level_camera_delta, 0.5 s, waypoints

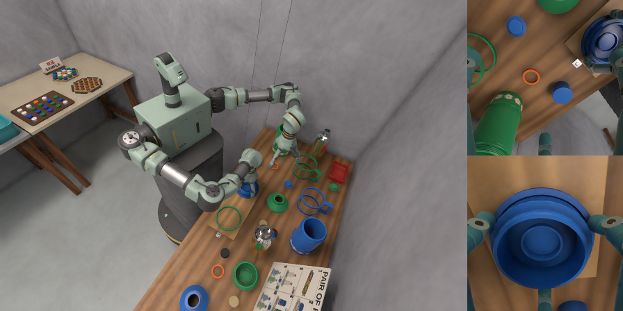R 115 988 596, 0 100 0, -38 0 92, 110, tips 0 -67 147, 52 29 147, -53 30 147. L 268 803 652, 0 100 0, -70 0 -71, 142, tips 0 82 147, 71 -41 147, -71 -41 147. Base. Camera 1025, 3 78 63, 100 -4 0

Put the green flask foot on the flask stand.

R501314500500500500521t500494500i510507500m490506500 L500500500 B500500500
